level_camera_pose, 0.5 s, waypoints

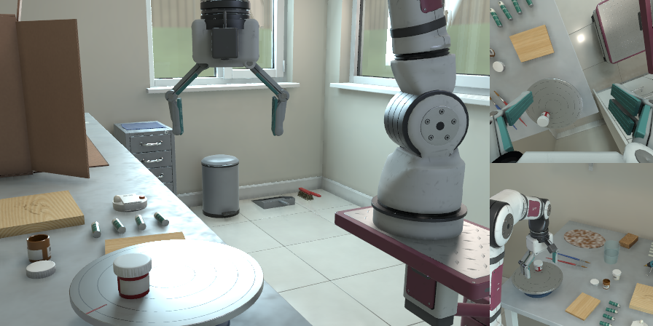R -24 111 644, 0 100 -1, 100 0 0, 120. Camera 319, 0 23 97, 100 1 0
R494528411500600499600500500120

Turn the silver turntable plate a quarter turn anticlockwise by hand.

done
